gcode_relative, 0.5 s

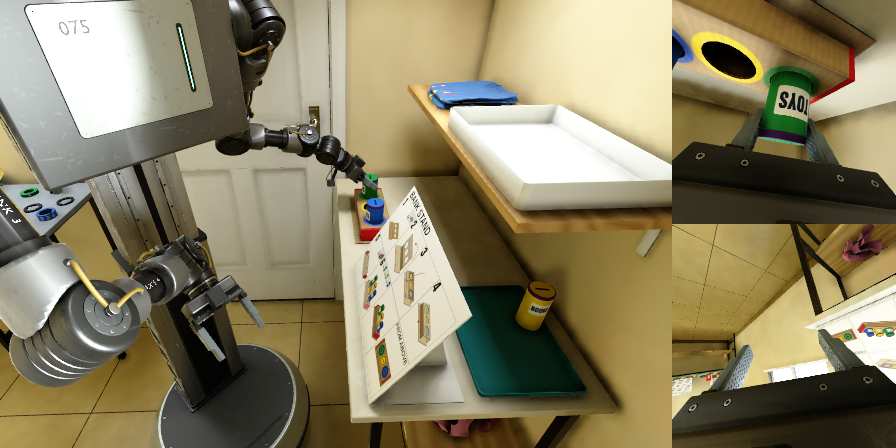R 278 -16 95, 77 5 -64, -7 100 0, 91. L 63 682 102, 40 62 -67, -84 55 0, 55. Base. Camera 741 -204 700, -57 59 -57, 73 69 -1

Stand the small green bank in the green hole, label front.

T2 G91 G1 X0.4 Y-0.3 Z-6.1 A0.1 B-0.1 C-0.1 S73.8
